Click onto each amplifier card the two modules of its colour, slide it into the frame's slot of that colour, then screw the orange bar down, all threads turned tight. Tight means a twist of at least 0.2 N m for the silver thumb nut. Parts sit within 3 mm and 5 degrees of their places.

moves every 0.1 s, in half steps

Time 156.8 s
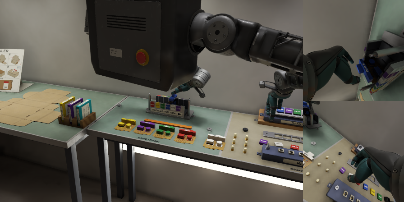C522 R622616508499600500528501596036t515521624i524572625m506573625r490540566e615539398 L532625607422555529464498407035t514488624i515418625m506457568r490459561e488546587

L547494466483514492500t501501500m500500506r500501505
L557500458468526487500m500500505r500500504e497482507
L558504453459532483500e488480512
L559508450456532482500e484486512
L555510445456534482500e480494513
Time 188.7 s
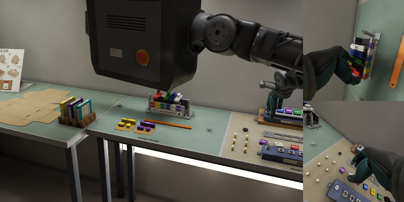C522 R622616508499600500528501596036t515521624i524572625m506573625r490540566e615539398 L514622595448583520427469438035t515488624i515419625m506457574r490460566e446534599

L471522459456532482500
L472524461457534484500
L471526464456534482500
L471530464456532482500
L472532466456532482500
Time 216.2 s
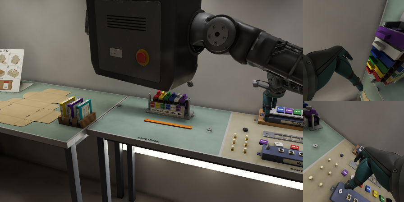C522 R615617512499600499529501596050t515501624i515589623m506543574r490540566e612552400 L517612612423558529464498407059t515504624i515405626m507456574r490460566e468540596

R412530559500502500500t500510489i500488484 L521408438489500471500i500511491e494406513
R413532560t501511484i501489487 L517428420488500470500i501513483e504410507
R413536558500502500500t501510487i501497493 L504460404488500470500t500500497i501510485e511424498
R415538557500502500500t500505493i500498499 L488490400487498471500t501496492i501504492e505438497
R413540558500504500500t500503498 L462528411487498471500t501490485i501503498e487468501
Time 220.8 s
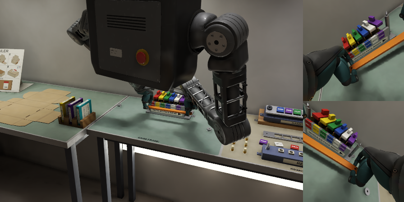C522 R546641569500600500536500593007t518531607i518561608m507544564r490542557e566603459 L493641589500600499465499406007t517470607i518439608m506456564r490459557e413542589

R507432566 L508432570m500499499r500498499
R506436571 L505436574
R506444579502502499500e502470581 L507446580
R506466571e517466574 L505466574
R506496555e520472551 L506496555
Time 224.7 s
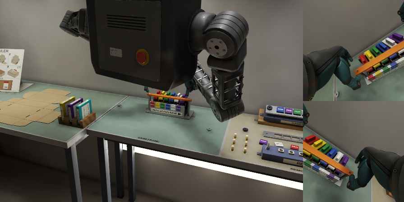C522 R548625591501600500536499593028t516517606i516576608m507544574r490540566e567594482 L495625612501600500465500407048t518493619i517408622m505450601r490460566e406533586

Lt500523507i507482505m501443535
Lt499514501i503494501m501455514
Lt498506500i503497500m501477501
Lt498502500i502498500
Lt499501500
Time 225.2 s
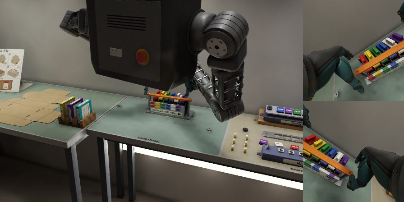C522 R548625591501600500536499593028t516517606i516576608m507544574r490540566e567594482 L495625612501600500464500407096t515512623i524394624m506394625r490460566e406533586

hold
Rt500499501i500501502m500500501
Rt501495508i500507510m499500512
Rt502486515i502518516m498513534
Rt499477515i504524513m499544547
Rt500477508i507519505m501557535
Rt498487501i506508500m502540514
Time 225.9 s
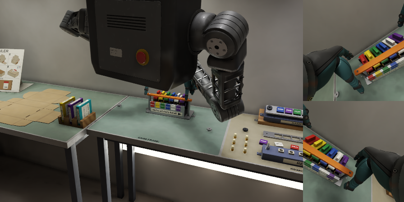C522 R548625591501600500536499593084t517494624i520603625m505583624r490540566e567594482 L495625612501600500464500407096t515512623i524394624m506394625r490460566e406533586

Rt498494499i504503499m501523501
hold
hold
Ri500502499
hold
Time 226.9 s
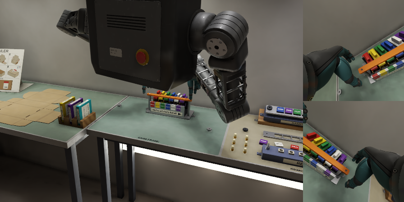C522 R553624588501600500524500597070t515504625i524589625m506590625r490540566e573594479 L490624614501600500469500405071t515497625i524411625m506411625r490460566e403533584

R554512465500444500500t500512500i500487500m500488500 L445518522500474500500t500490500i500512500m500512500
R547516462498444501500t500511500i500489500m500488500 L446520523500474500500t500489500i500511500m500511500
R542518461498444501500t500509500i500495500m500495500 L446522523500474500500t500490500i500505500m500505500
R537520456500442500500t500502500i500497500m500496500 L448522522500476500500t500491500i500504500m500504500
R533524454500442500500t500502500 L449524520500474500500t500497499i500504499m500503499
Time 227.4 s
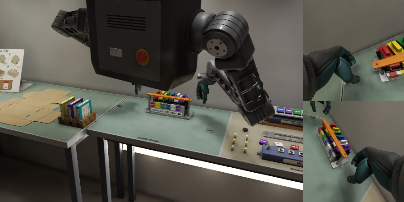C522 R565628579501600500475500597041t515519625i524574625m506575625r490540566e590590468 L477629620501600500491500400043t515483625i524425626m506425625r490460566e398533581

R526526451498444501500t500503499i500497500m500496499 L449524520500474500500t500498500i500502500m500502500
R521528450498444501500t500501500i501500500m500499500 L450526521501474502500t500495499i500503500m500502500
R516528450500442500500t500501500i500501500 L450526521501476502500t501487498i500506499m500505499r500499498
R513532448500442500500i500501500 L451528520500476500500t500499500i500499500m500499500r500500501
R508532448498442501500 L450530519500476500500r500500501
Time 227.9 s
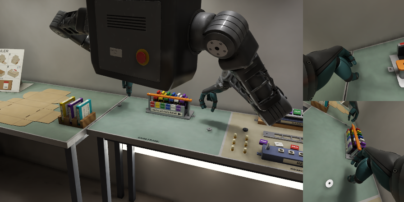C522 R570635566501600500432500573038t515520624i524574625m506573625r490540566e599586462 L464636625500600500513500401029t516474623i524431625m506430624r490459565e397534580

R504536449498444501500 L451530520500474500500
R500538453500444500500 L453532519500474500500e510502508
R496542455500444500500 L455534518500476500500
R494540464498446501500 L461532517503478501500
R495534477498456501500 L470530512501480502500
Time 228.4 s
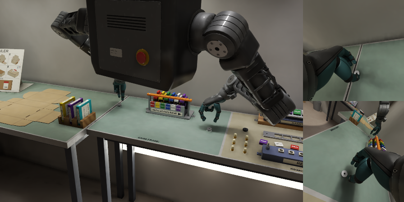C522 R570645554500600500406500533038t515521624i524574625m506573625r490540566e600585462 L452644629500600501534501406037t515479624i524427625m506427625r490460566e399535581

R497526488500470500500 L484522508500486500500
R500514496500486500500
R499504498
hold
hold
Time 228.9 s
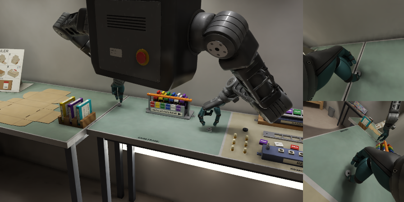C522 R570648553499600500402500520038t515521624i524574625m506573625r490540566e599585464 L450647630500600501540501408037t515479624i524427625m506427625r490460566e400536582

R502516499499500498500t500505500i500495500m500495500 L497520495498500501500t500495500i500505500m500504500
R502532499 L493536493498498501500
R502538499t500505500i500495500m500495500 L493542493t500495500i500505500m500504500
R500530500t500504500i500495500m500495500 L498530497t500496500i500505500m500504500
R500518500t500504500i500495500m500495500 L500518500t500496500i500505500m500504500
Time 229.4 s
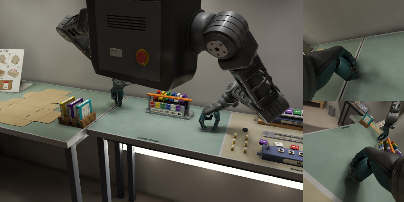C522 R570655553500600499402500520024t515527624i524566625m506566626r490540566e598586466 L449654629500600500540500408024t515473624i524434625m506432625r490460566e403539583

Rt500504500i500495500m500495500 Lt500496500i500505500m500504500
Rt500504500i500495500m500495500 Lt500501500i500505500m500504500
R500500500t500500499i500499500m500499500 Li500500499m500504500
Rt500508498i499497499m500497498 Li500499500m500504501
Rt501515496i499495498m500494497r500500497 Lm500504500
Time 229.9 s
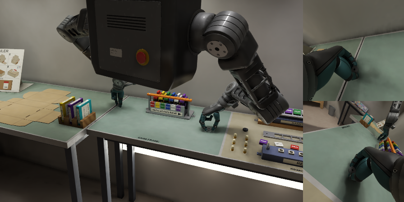C522 R570655553500600499402500520019t515529624i524563625m506563625r490540566e597586466 L449654629500600500540500408022t515474624i524436625m506438626r490460566e404539584

Rt502520494i499492497m500492496 Lt500495499i500503500m500501499
Rt502518494r500500497 Lt501489498i499506499m500502498r500500497
Ri498491497m500491496r500500497
Rt501517495 Lt500491498m500504499r500500497
Rr500500497 Lt500490497i499505498m500505498r500500497
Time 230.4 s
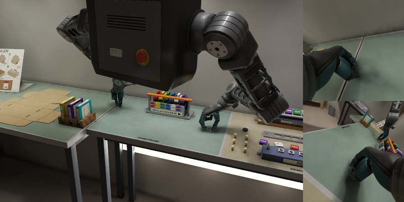C522 R570655553500600499402500520018t516530624i524563625m506563625r490540560e597586466 L449654629500600500540500408019t515471624i524437626m506437625r490460563e404539584

R500498500 L500498500t500488497i499506498m500506498
R500494500r500501497 L500494500m500506497r500500497
R499480505 L508482498r500499497
R496460512 L519464493
R486440527r500501499 L542444484r500499497
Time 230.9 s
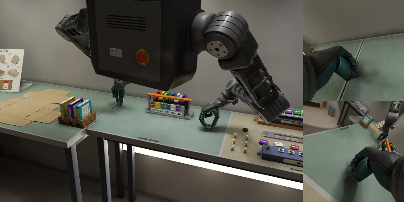C522 R569650554500600499402500520018t516530624i524563625m506563625r490541557e598585466 L452649628500600500540500408018t515471624i524437625m506438625r490459558e402538583

R473424544500498500500 L564430478
R463416562 L580424470e515488512
R458420573500498500500r499501499 L589424469t501487496i499507498r500499499e523490519
R455428576500498500500 L591428465t501485495i499508497m500507497e533492524
R453432580 L592432463t501483495i499509497m500508497e543494528
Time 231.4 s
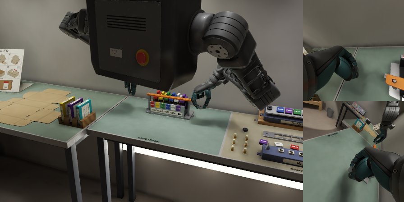C522 R560631570500600499402500518018t516530624i524563625m506563625r489543556e596580480 L472631620500600500540500408018t515471624i524438625m506438625r490457556e406535586

R452438583500498500500 L595438463t501489497i499506498m500506498r500499500
R451448589 L599444463
R455468579501498502500 L591464465
R464498560 L570492473
R479516534 L543512483t501488497
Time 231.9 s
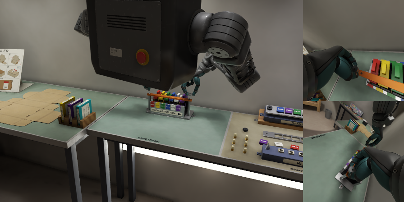C522 R549623589500600499401500517018t516530624i524563625m506563625r489543556e584571500 L494622613500600500540500408018t515471624i524438625m507438625r490457556e421536593

R489514513502500499500
L505504497t500489497
hold
hold
R504504500 L500504500499498498500e504494502
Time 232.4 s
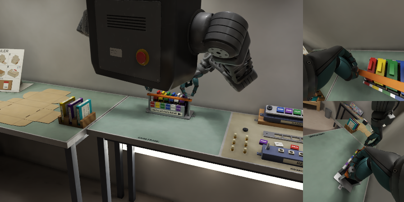C522 R549624590500600500401500517018t516530624i524563625m506563625r489543556e582571502 L495623612500600500540500408018t515471624i524438625m507438625r490457556e423537594

R507508500500498500500 L502508499
R505512501 L503510501
R503512501 L502510499
R500512500 L500510500
R500510500 L500510500
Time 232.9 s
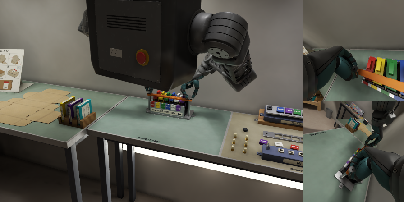C522 R549627590500600500401500516018t516530624i524563625m506562625r489543556e582571502 L495626612500600500541500409018t515471624i524438625m507438625r490457556e425537595

R500506500e505494504 L500508500
R501504502500502500500e510490501 L500506500500502500500
R501504502500510500500e517494494 L500502500500510500500
R500502500500522500500e522506482 L500502500500522500500
R500502500500534500500 L500502500500534500500t502486496m499507497
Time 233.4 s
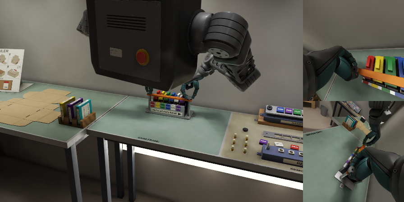C522 R549627590500600500403500526018t516530624i524563625m506562625r489543556e585570501 L495627612500600500532500405018t515471624i524438625m506438625r490457556e424537594

R500502500500544500500 L500502500500544500500t502487497i499505499m499506498
R500502500500556500500 L500502500500556500500t502486496i499506498m500507497
R500502500500564500500 L500502500500568500500t501484495i499507498
R500504500500572500500 L500502500502576499500t500483495i499508498m500507497
R500502500500576500500 L499502498502578499500
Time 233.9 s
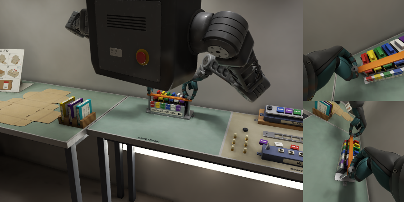C522 R549627590500600499429501570018t515530624i524563625m506562624r489543556e590577490 L495627612500600500479500402017t516471624i524438625m506439624r490457556e412534590

R498502501502578499500t500518494i499492498m499493498 L497500499500580500500
R498502501503576501500 L497502499500580500500e456480473
R498502501501574502500 L497502499500576500500
R501502502500568500500 L497502499500570500500
R501502502500544500500 L497502499500544500500
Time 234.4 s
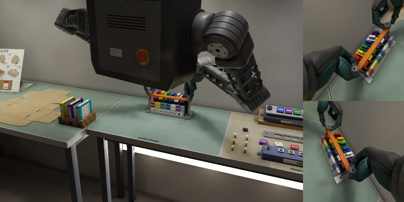C522 R549627590500600499481501598017t513529624i524562625m506562625r489543556e588584483 L495627612500600500424500434017t516470624i524438625m506438625r490457556e402530584

R501502502502520499500 L497502499500518500500
Rt504519494
hold
hold
R500502500t501510498i499497499m500497499 Lt499492498i499504498m500504498
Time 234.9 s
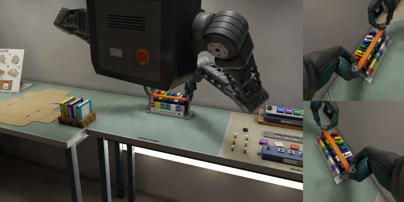C522 R549627590500600500485500599018t514529624i524562625m505562625r489543556e587585482 L495627612501600500422500437017t516470624i524437626m506438625r490457556e401530583

R501502497t499500500i500499500m500501500 L496502498t500499500i500500501m500501500
Rt499498500i500502500m500502500 L495502496t500502500i500498500m500498500
R502504492t500496500i500504500m500504500 L492502495t500504500i500497500m500496500
R503502489t500490500i500511500m500511500r500499502 L491502494t500511500i500489499m500490500r500501502
R503502486t501487500i500518500m500518500r500499505 L490502492t499514501i500484499m500484500r500501505
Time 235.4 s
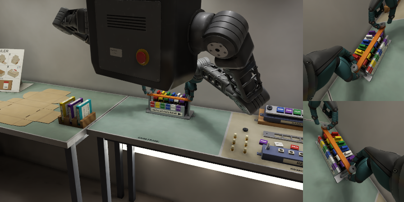C522 R549628588500600500486500599035t514521624i524571625m506571625r489542557e588585481 L494627611500600500423500437035t516478624i525427626m506428625r490457557e400530582

R502500487i499517499r500499506 L490500492t499510500i499485498m500484499r500501505
R502498487t501495500i500507500m501506500r501499506 L490498492i499494500m500494500r500501505
R503498486i500499500m501499500r501499505 L490498492i499501500m500501500r500501504
R505500485 L492500491t500501500i500504501r500502504
R515500491 L502500485499502498500
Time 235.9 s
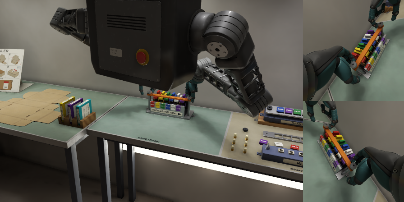C522 R550627585500600500485500599053t515514624i524582625m507581625r490541565e589586478 L492627609500600500423500437052t515486624i524418625m506419625r490460565e397530580

R526502496i500497500r500500501 L509500476
R531502490i499496500 L508502467i499504500m501503500r500500501
R528502481i499494500 L502502461m502506500
R515502470i498493500 L486504466i500501500m502509499
R497504464i499491500 L471504480i500499500m500512498
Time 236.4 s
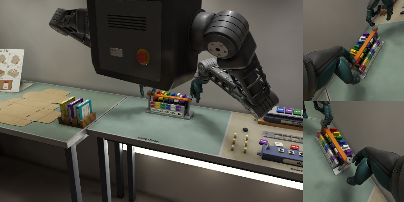C522 R556627582501600500486500599053t515514624i523583625m507579625r490541566e593586475 L493627602502600500422501438053t515486624i524422626m508413626r490460566e396530579

R480504470i500491500 L464504499m499513498
R465502481i501492500 L461502517m498514498
R457502491 L459502529m497512498
R457502496i502501500 L459502541m495508499
R458500500i501504500 L471502541
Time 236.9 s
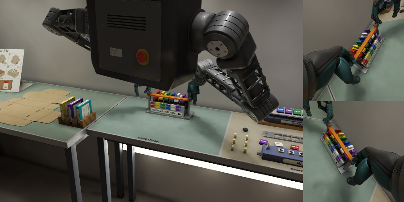C522 R551627578501600500487500599045t515514624i524574625m504574624r490541566e592588472 L486627605502600499421501438043t515486624i524426625m506429624r490460566e391530575

R454502505i501505500m502505501 L483502538m498497501
R459504518i500504500m502508502 L497502537i499492500m500494501
R478506530i500503500m502512503 L514502534i500491500m501493501
R505504535m502514503 L530500519501498502500i500490500
R523502530m501513502 L539498502i501491501
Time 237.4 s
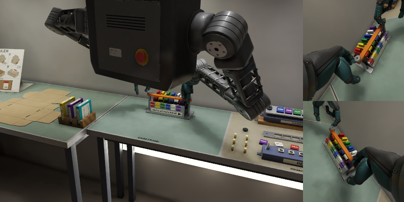C522 R544628583500600500485500599051t515514624i524579625m508581626r490541566e588588476 L486627612500600500423500437049t515486624i522422625m506422625r490460566e393530577

R534498521m500508501 L537498487i502492501m500499500
R538500512 L533498477
R535500504m499498500 L527500467
R533502501m499494499 L520502467i501503500
R535500493m499494499 L513502464i500504500m501502500
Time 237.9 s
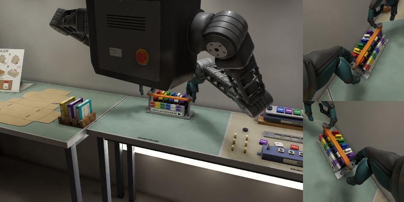C522 R552628586500600500485500599054t515514624i525583625m507582626r490541566e590586477 L493627607500600500423500437055t515486624i525416626m505415626r490460566e397531580

R532502480i498495500m499496499e525494483 L503502463i499505500m501506500
R516502469i498493500e521498478 L485504467m501509499
R498502466i498491500m500499500 L470504481m501511499
R478504471i500493499 L462504500m500513498
R465504481 L460504515m498514498
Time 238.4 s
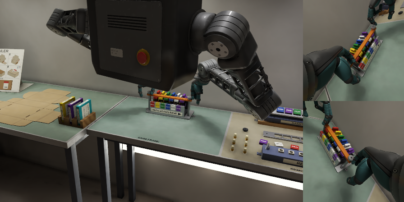C522 R555628579501600500486500599049t515514624i522575625m506580625r490541566e594586472 L490627601502600499421501438051t515486624i523420626m510419625r490460566e394531577

R456502489 L459504529m497511498
R455502495i502502501 L460504538
R457500503i502504501 L471502541m498500500
R456502505i501505501 L482502539m498497501
R462502518m502510502 L495502538i499493500m499494501
